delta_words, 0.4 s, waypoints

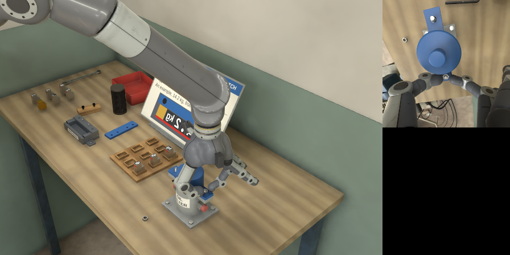R 37 719 791, 0 100 0, 89 0 46, 13, tips 0 -19 159, 30 124 157, 0 17 160, -30 121 160. Base. Camera 818, 0 56 83, 100 0 0

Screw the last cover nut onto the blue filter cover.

R up 7 tipaway 0 open 1t500500500i500499501m500500500r500504496 B500500500
